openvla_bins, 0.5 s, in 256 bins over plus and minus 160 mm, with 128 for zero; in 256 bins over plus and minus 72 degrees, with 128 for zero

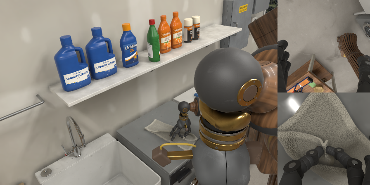R 310 296 1619, 9 87 49, -99 14 -7, 1, tips 0 -8 145, 23 88 140, 0 10 147, -23 87 140. L 127 186 393, 10 86 50, 10 -50 86, 126, tips 0 76 145, 23 -74 147, 0 -74 147, -23 -74 147. Camera 1129, -10 -86 -50

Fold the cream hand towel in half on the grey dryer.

144 120 93 124 98 115 0 128 128 128 128 122 132 128 128 128 128 124 130 128 128 128 128 128 128 255 128 128 128 128 128 128 128 128 128 128 128 128
